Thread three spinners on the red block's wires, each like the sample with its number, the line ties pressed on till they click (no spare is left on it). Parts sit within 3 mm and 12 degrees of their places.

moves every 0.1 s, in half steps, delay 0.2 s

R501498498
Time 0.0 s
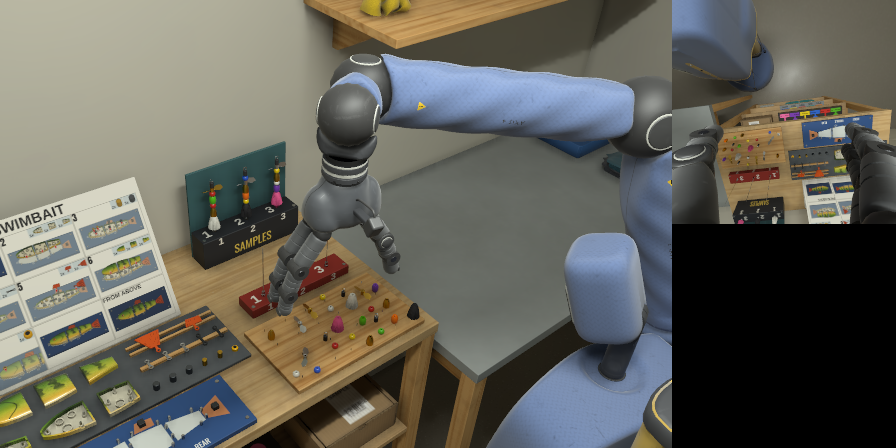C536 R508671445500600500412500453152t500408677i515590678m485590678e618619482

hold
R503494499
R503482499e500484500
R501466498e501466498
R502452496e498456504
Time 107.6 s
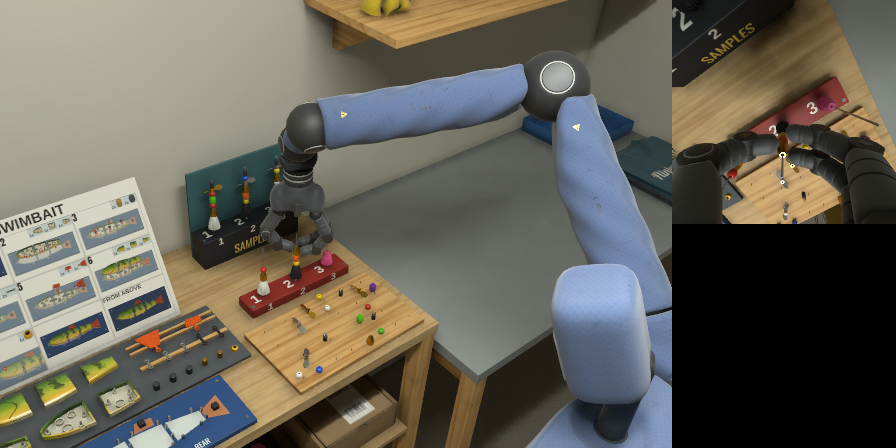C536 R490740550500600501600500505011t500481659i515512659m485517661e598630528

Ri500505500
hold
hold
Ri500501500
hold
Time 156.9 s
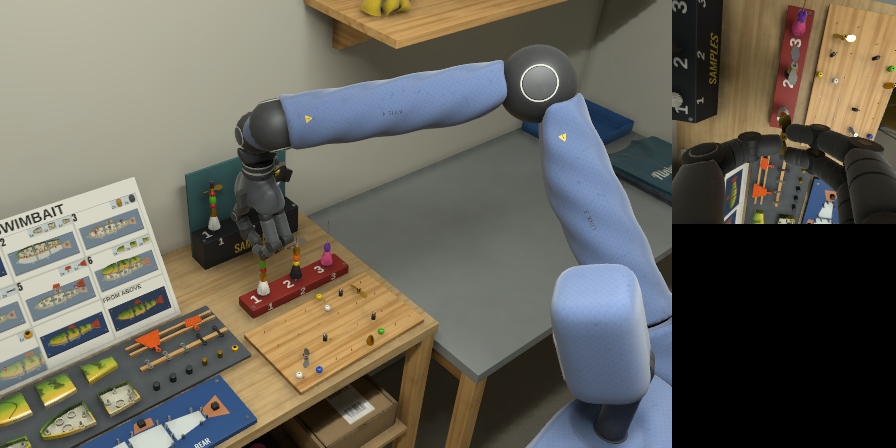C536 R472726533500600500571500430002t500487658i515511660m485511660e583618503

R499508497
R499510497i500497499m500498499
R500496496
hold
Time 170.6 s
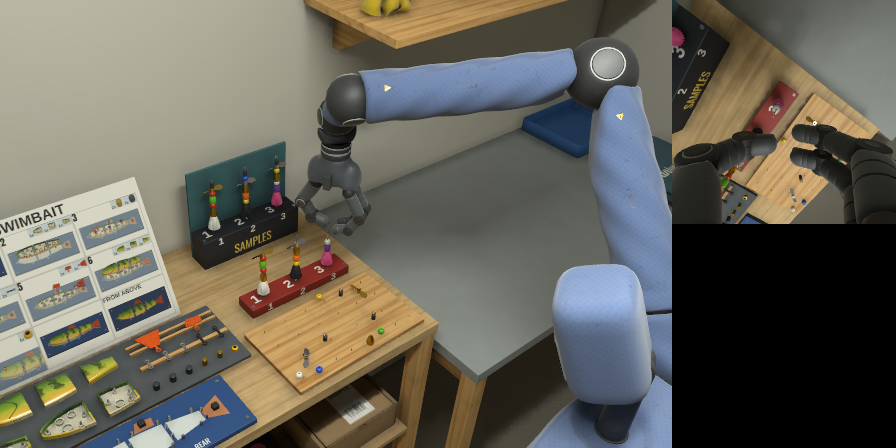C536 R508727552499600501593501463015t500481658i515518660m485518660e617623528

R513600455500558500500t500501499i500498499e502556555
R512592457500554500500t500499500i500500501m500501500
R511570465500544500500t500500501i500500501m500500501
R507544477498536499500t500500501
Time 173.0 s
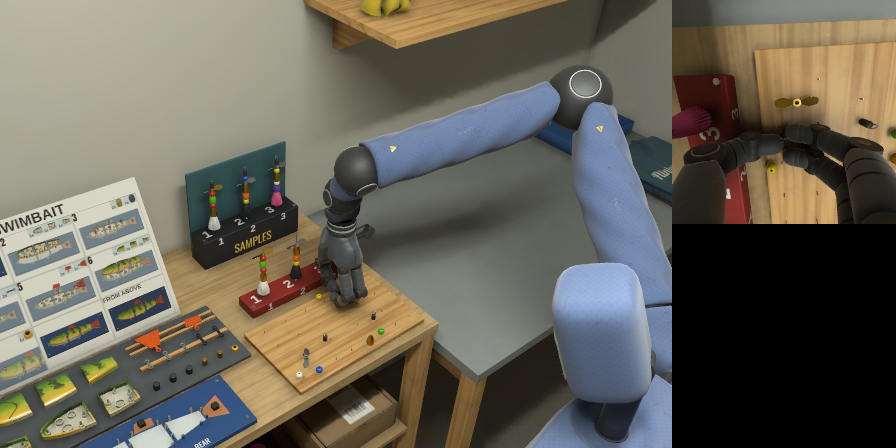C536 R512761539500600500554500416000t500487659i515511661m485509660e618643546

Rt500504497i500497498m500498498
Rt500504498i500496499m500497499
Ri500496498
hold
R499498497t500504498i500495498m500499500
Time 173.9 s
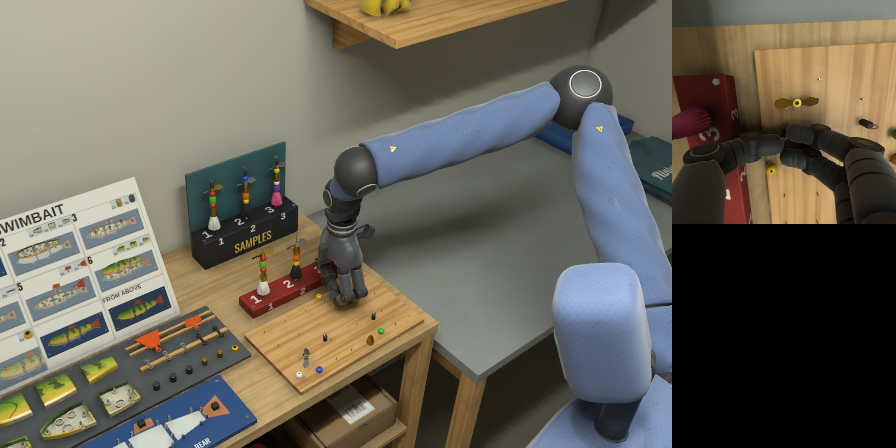C536 R512761539500600500554500416000t500488658i515512660m485506658e618643546

R499472497t500507496e505486489
R493446496m500498500e504476482
R485420495e500466473
R468404493e485460463
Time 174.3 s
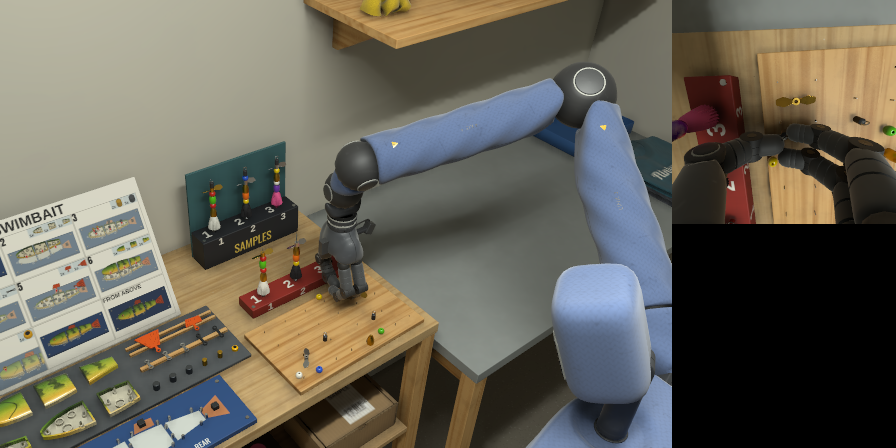C536 R512757539500600500554500416000t500489659i515512661m485504657e619641545

R451400491e466458456
R436402488e451460451
R430410488t500508496i500490495m500499499e439466447
R416432485e423466435
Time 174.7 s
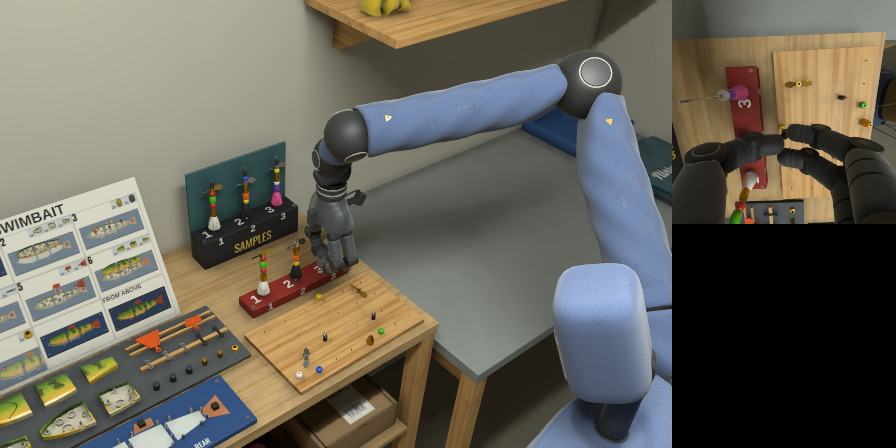C536 R504737538500600500554500416000t500489659i515512661m485503658e615633537

R402452485e408470425
R394476483e397492437
R397494482e400514454
R421504488e424520473
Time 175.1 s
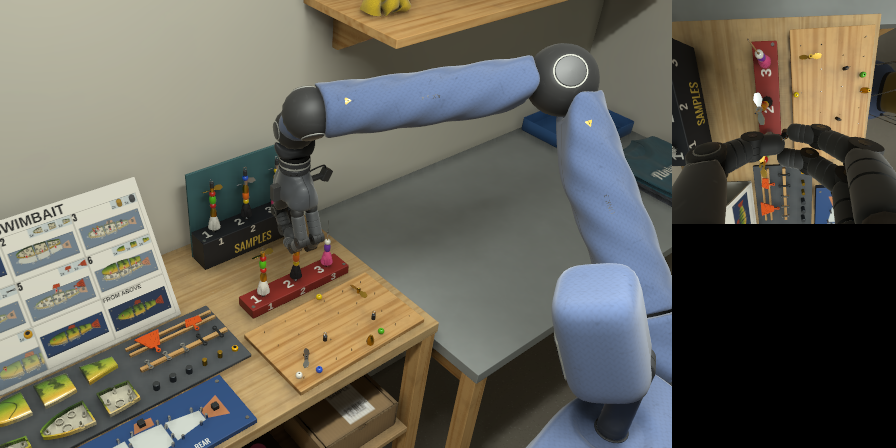C536 R486724535501600500555500416000t500489659i515512661m485503658e599624522

R453506492e454518488
R482502496e482512500
Re494508504
hold
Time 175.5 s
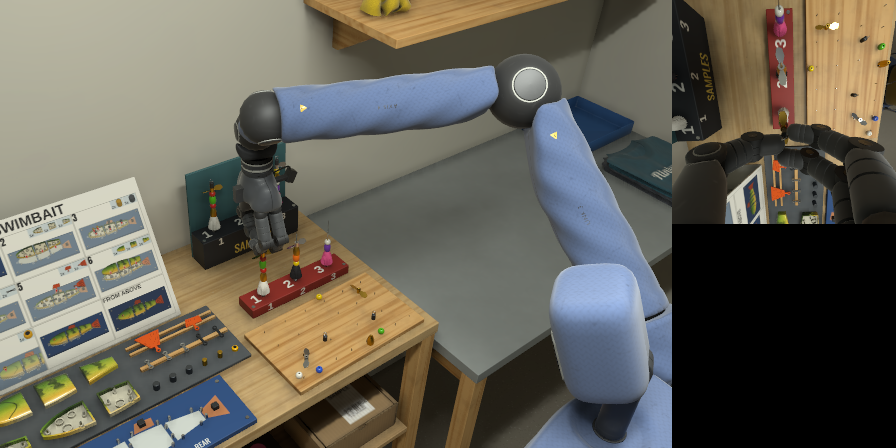C536 R471725533501600500554499416000t500489659i515512661m485503658e583627515

hold
R499500497
R497502496
R497504496
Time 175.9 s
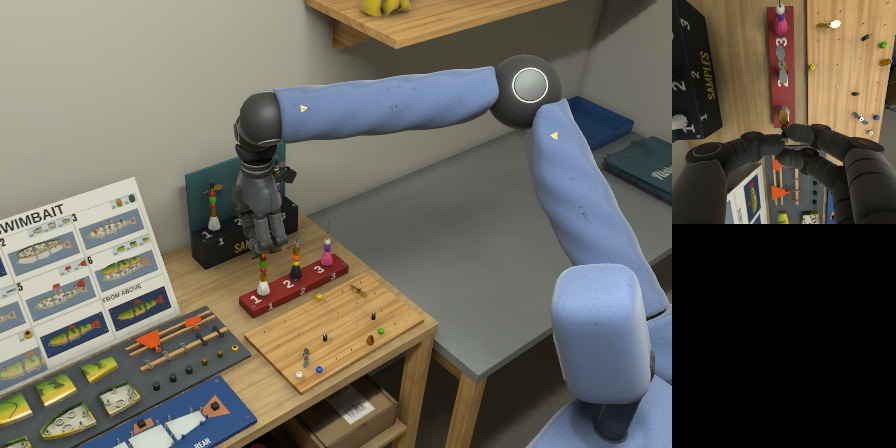C536 R471725533500600500555500416000t500489659i515512661m485503658e582627515

R499506497
R499506497
R499508497
R500508496i500489494
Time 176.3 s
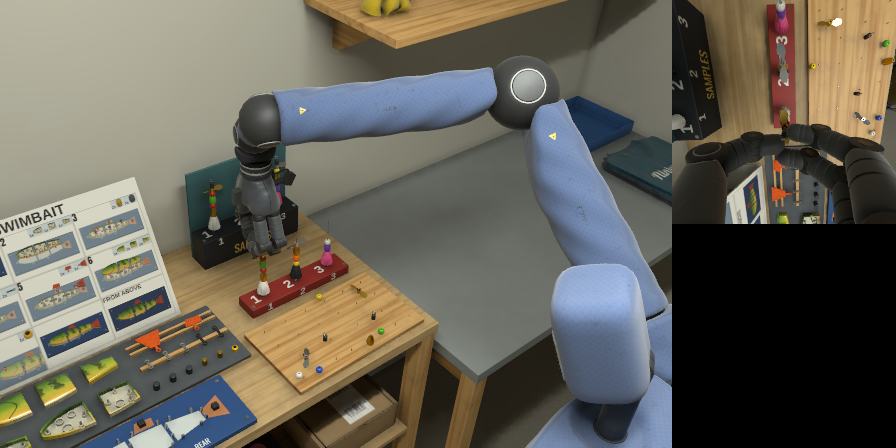C536 R471726533500600500555500416000t500489659i515512661m485503658e582628515

R500506496
hold
hold
R500500496t500509494i500487493m500497498
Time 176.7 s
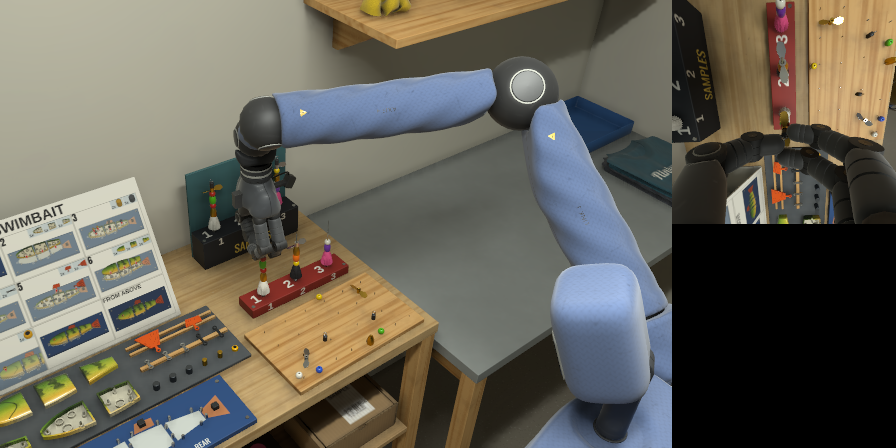C536 R471728533500600500554500416000t500489659i515512661m485503658e582628516

R499502497t500514491i500483490m500493496
R499504497t500515489i500482489m500492495
R499506497t500516490i500481489
R499510497
R499512497
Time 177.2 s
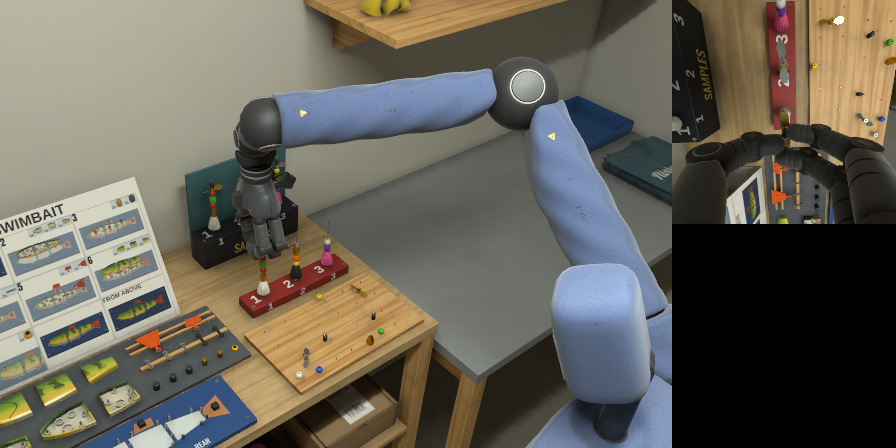C536 R471728533500600500555500416000t500489659i515513661m485501657e582629517

R500514496
R500514496
R500516496500500500500
Rt500516489i500482491
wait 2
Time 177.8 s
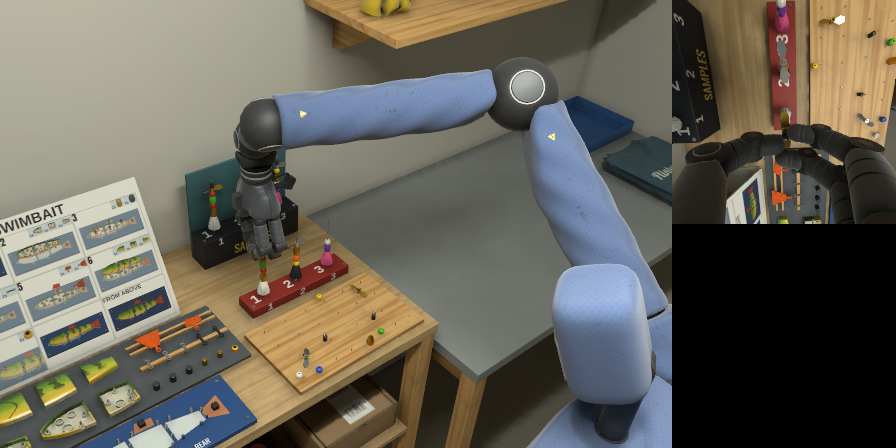C536 R471729534500600501554500416000t500489659i515513661m485501657e582629517

R500508496
R500502496
R500498496
R500492496
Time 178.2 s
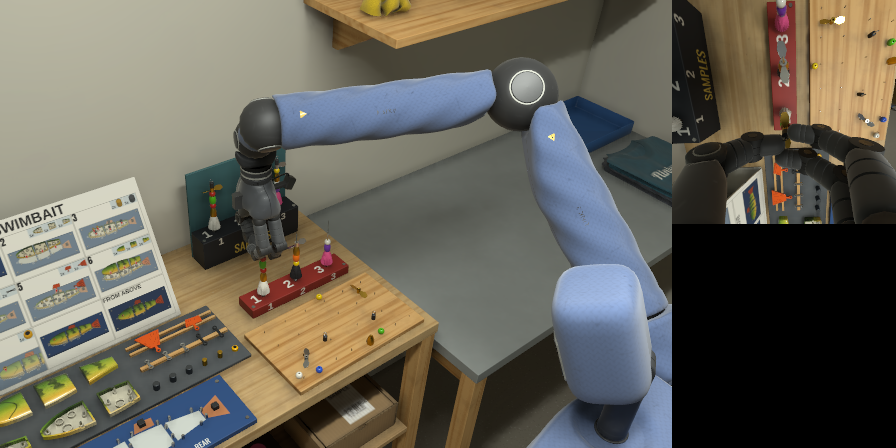C536 R471729534500600501554500416000t500490659i515513661m485501657e582629517

hold
hold
hold
R500496496t500511493i500487494m500496498
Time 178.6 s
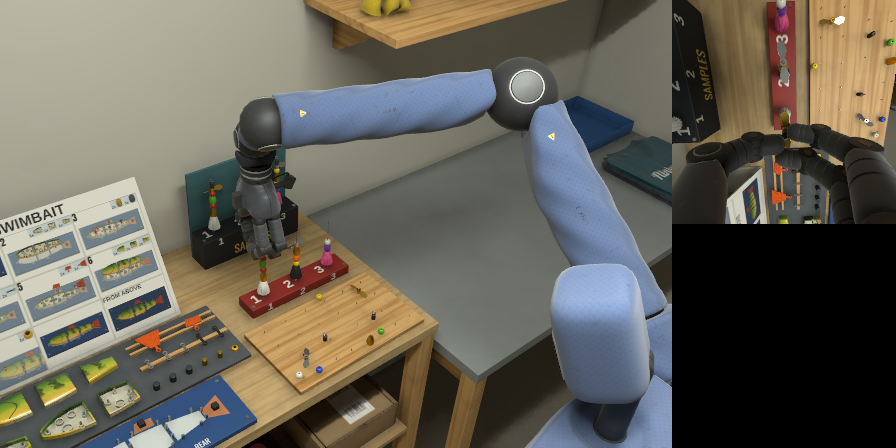C536 R471728534500600500554500416000t500490659i515513662m485501657e582629517

Rt500504498i500495498m500499499
Rt500499500i500501500m500501500
Rt500498500i500503500m500502500
Rt500497500i500504500m500503500
Rt500496500i500505500m500504500
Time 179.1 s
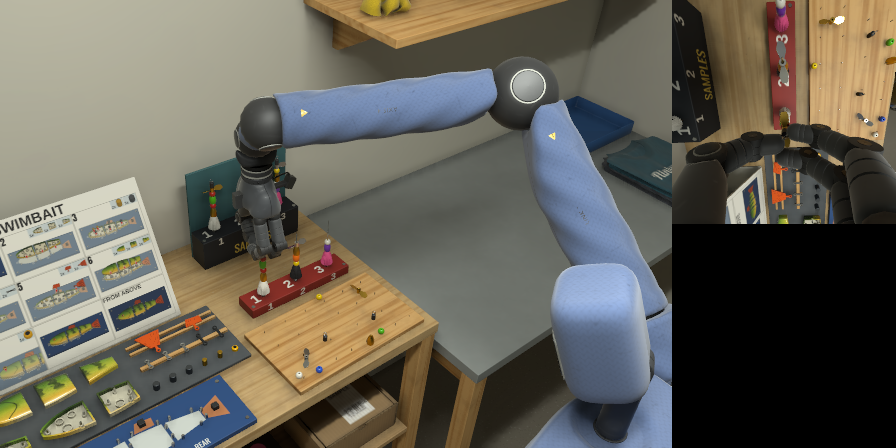C536 R471728533500600500554500416000t500489660i515513662m485502658e582629517

Rt500492499i500507499m500513501
Ri500503499m500513502
Ri500501499m500511502
Ri500499499
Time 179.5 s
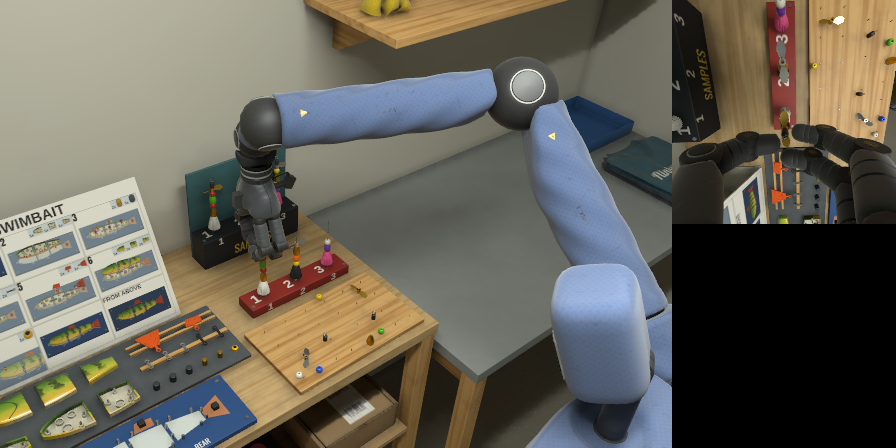C536 R471728533500600500554500416010t500483659i515519661m485510658e582629517

hold
hold
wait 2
R499486497
R502472496
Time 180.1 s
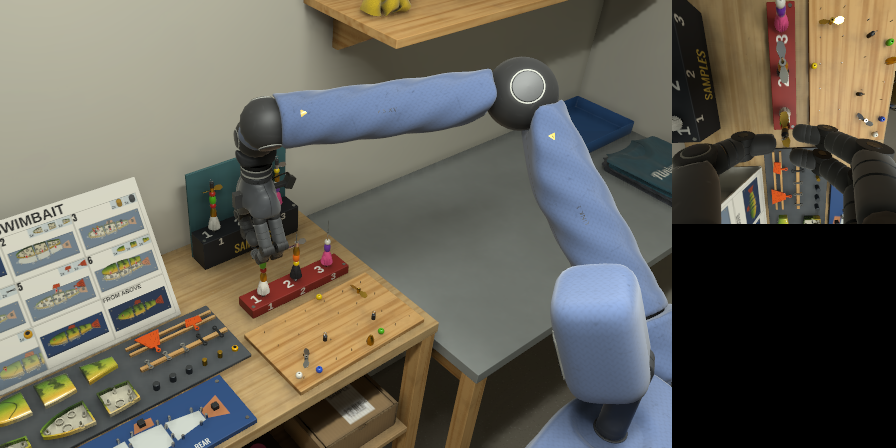C536 R471728533500600500554500416016t500479659i515519660m485518659e582629517

R514462489500502500500
R530462481500506500500
R555472470500512500500e553480511
R578490461500520500500e573484528
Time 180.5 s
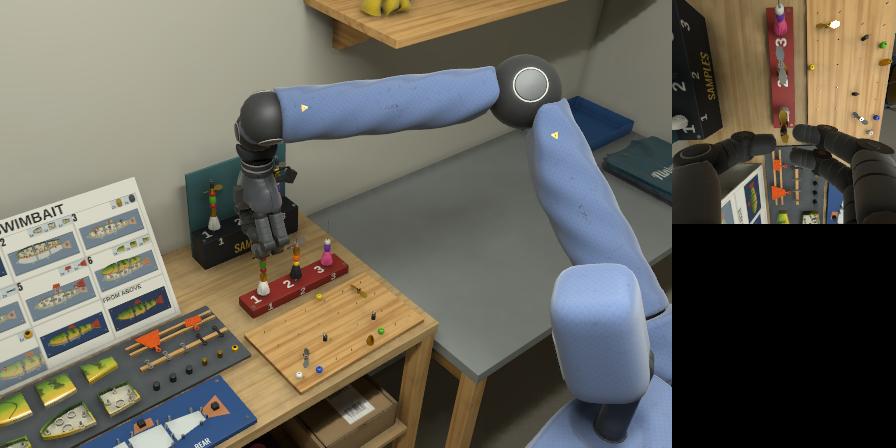C536 R472724533500600500554500416016t500479659i515519660m485518659e584627515

R589508455500526500500
R590526453498532499500
R582548456498536499500
R576562460498538499500
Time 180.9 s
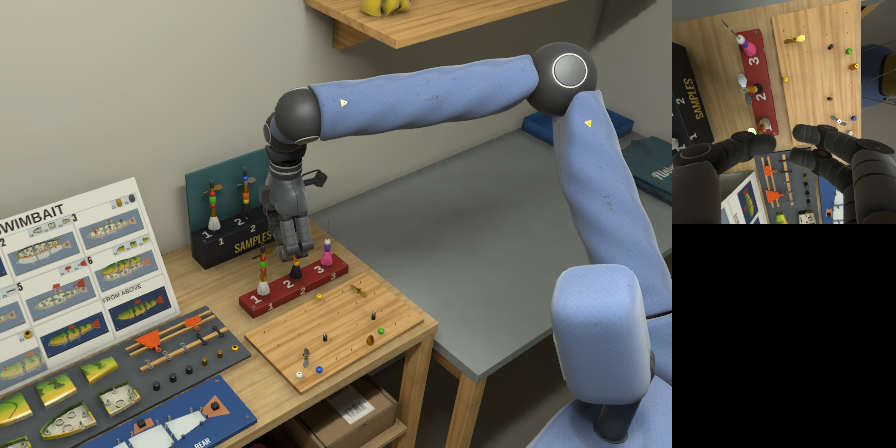C536 R487721525499600501542501409016t500479659i515519660m485518659e599623521

R573568461499540497500e547536555
R573568461499540497500e543536548
R572568460498538499500e543540548
R573570461498536499500e542544550
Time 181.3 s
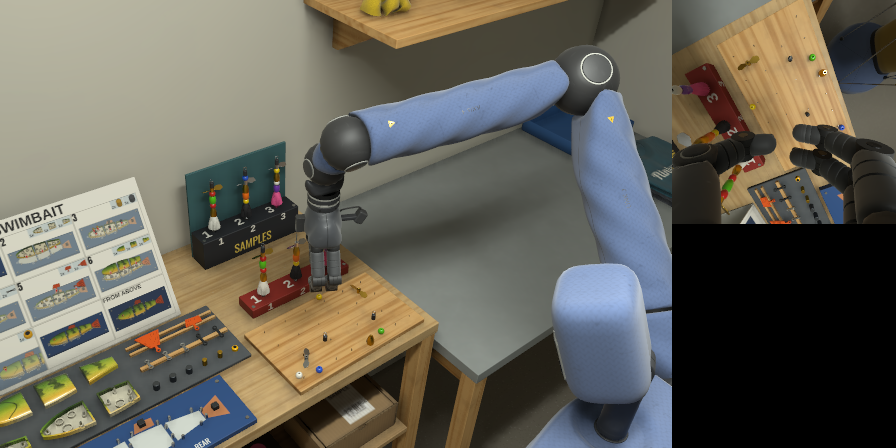C536 R504734517499600501515501401016t500479659i515519660m485518660e613629533

R570568463498534499500e538542546
R563562464498530499500e532540538
R549546473498524499500e523532530
R531528482498518499500e516522521
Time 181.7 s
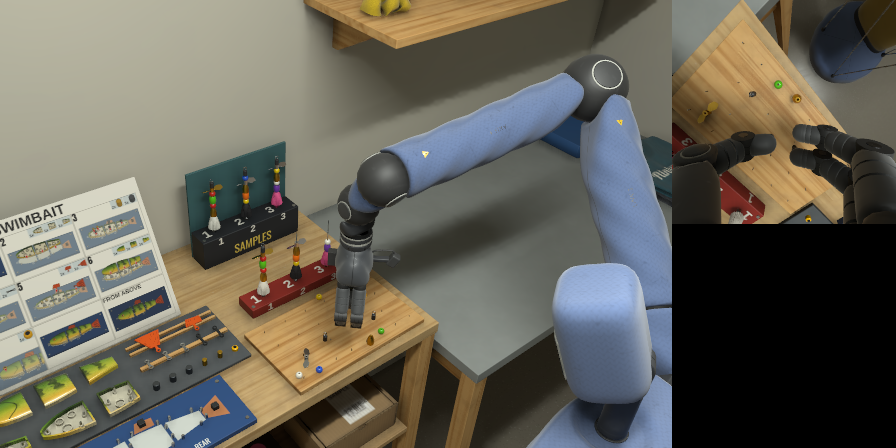C536 R519749510499600501488501401016t500479659i515519660m485518660e622637542

R514512489498510499500
hold
hold
hold
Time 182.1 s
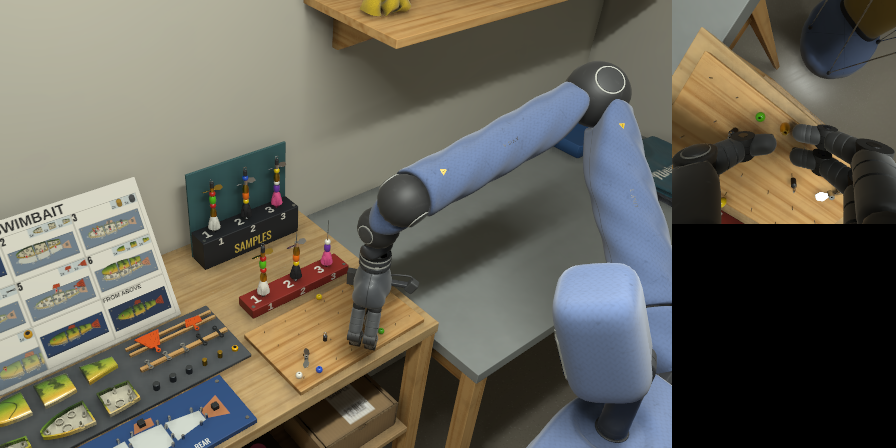C536 R527756506499600500474500403016t500479659i515519660m485518660e625641546

R499504497
R499512497500502500500
R499518497
R499520497
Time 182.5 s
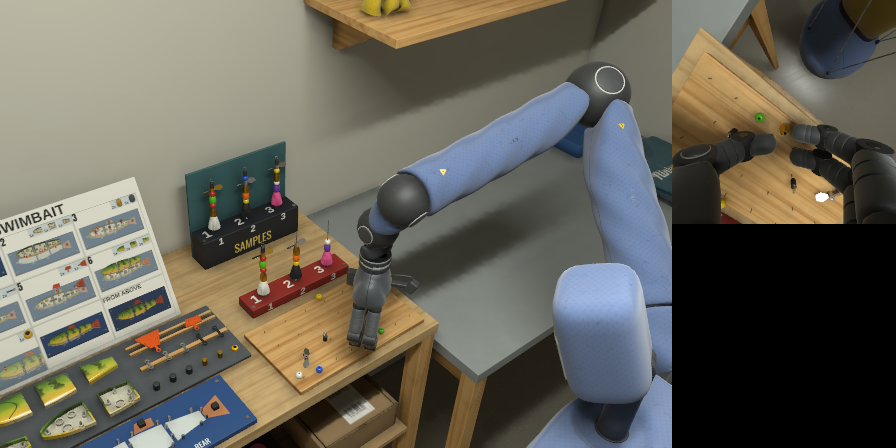C536 R527757506500600500474500403016t500479659i515519660m485518660e625642547

R499518497
R500512496
hold
hold
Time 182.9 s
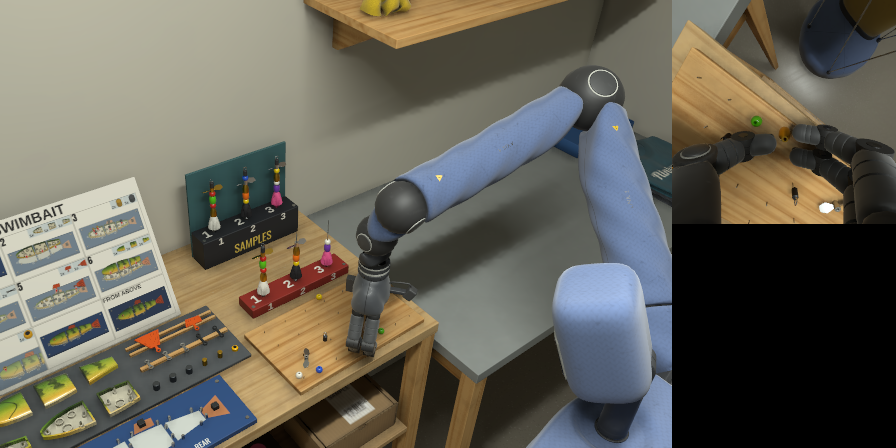C536 R527761506500600500473500404016t500479659i515519660m485518660e624644548

Rt500505500i500496500m500497501
Rt500506500i500495500m500496501
Rt500506500i500495500m500495500
Rt500504500i500495500m500495500
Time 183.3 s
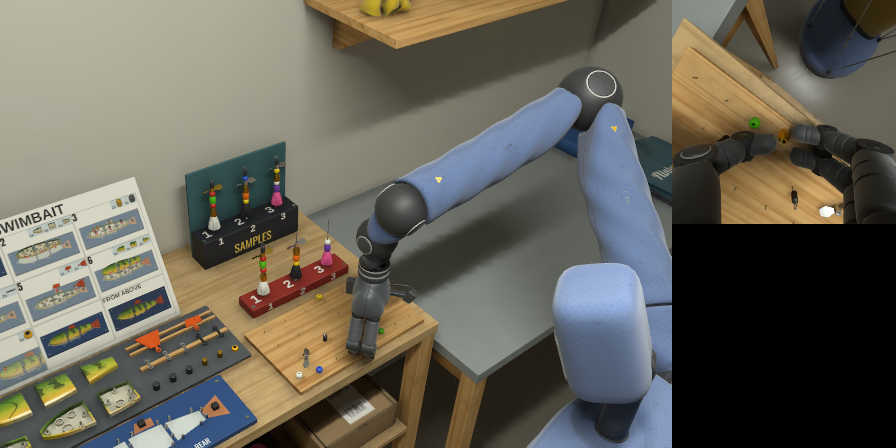C536 R527762505500600500473500404015t500480659i515518660m485517660e623645548

Rt500498500i500500499m500495500
Ri500500499m500495500
Rt500500499i500499499m500498500
Rt500503498i500497499m500500499
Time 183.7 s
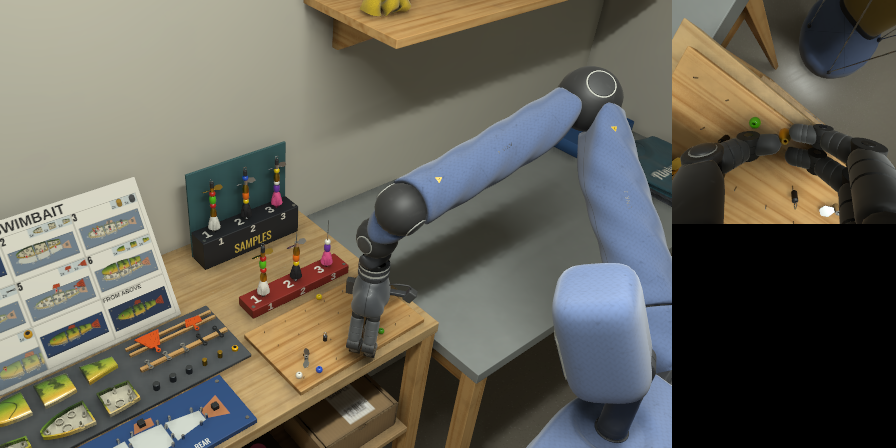C536 R527762505500600500473500404006t500485659i515515661m485512660e623645548

Rt500505498i500496499m500499499
Rt500506497i500495498m500498498
Rt500505498
Ri500494498
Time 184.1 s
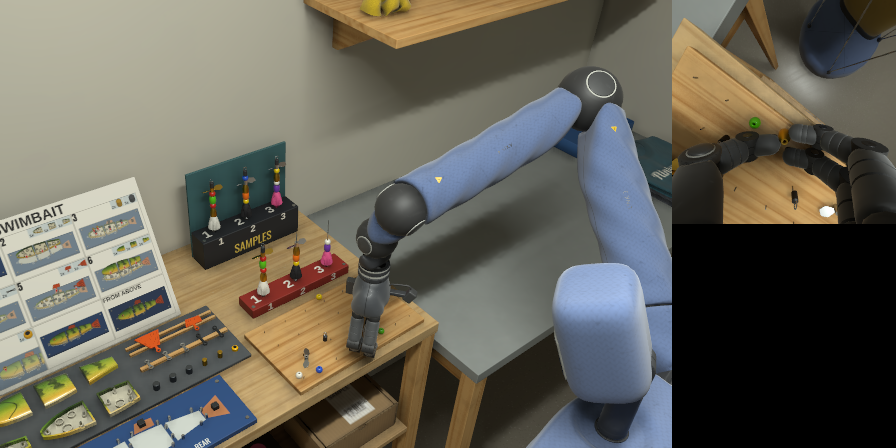C536 R527762505500600500473500404005t500484658i515515660m485509660e623645548

hold
Rm500499500
Ri500493497
hold
R501494498
R501490498
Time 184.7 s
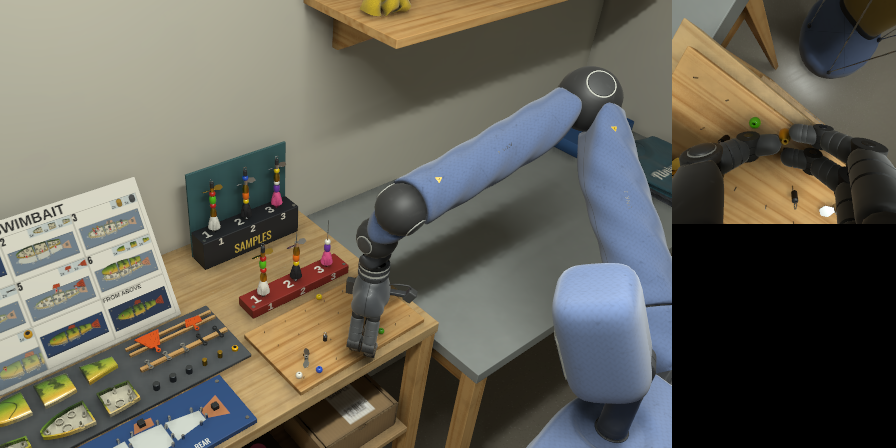C536 R527762505500600500473500404004t500485659i515515661m485507658e623645548

R499484497
R497476501
R492458516500498500500e513480487
R483440534
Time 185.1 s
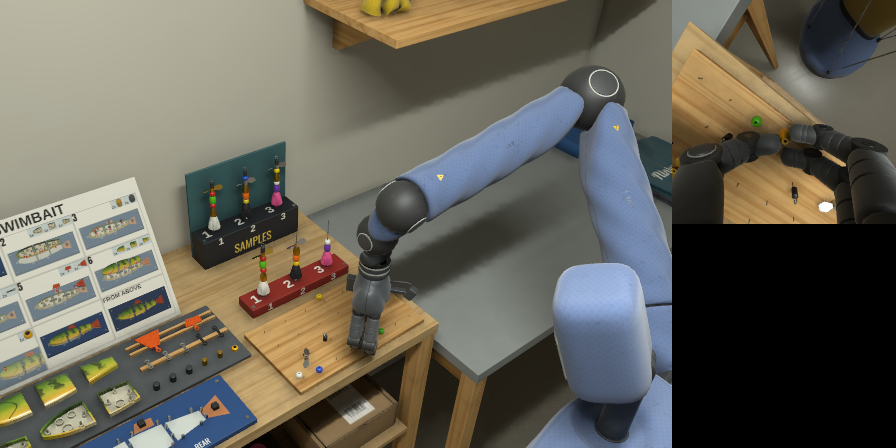C536 R527760506500600500473500404003t500485659i515515661m485507658e624644548

R474432556500496500500
R467436575501494498500e506462470
R464438585501492498500e500446455
R462438584502490501500e493456461
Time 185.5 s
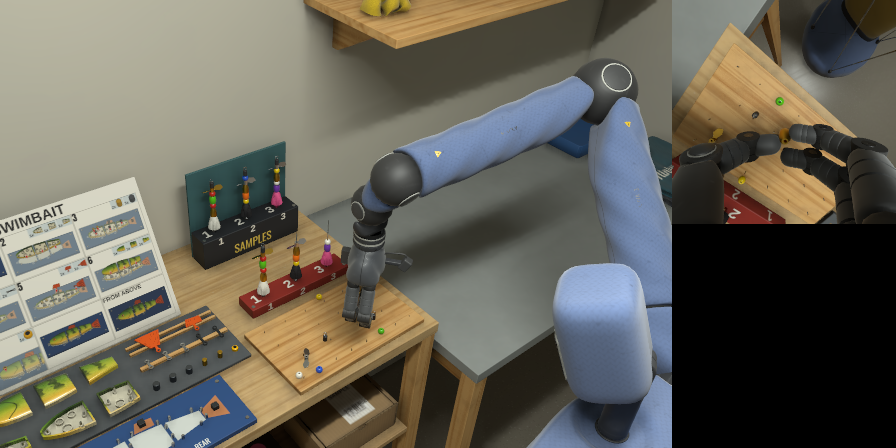C536 R523748515500600499476499403003t500485659i515515661m485507658e627639545

R462436584502490501500e487472473
R463438587502490501500e476480477
R464440585503488499500e468480475
R462446584504488500500e461484476
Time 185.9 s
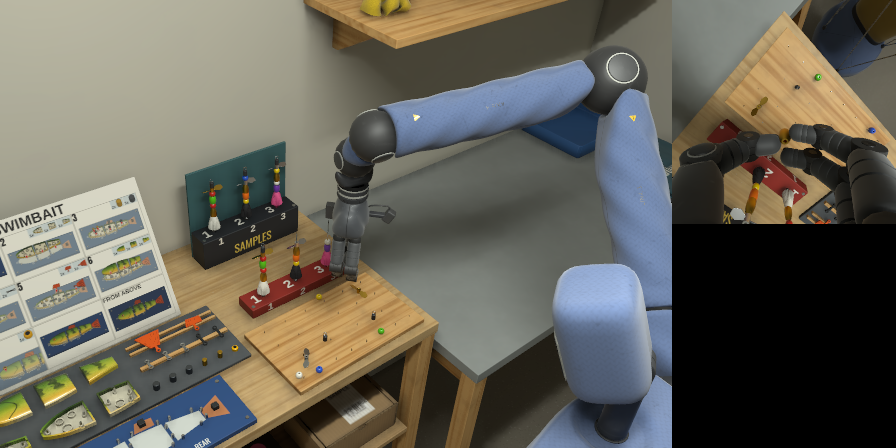C536 R515735534500600499483499402003t500485659i515515661m485507658e626630537

R461458588504490500500e453492479
R462474586502492501500e449502486
R472492564502492501500
R483502538503494499500
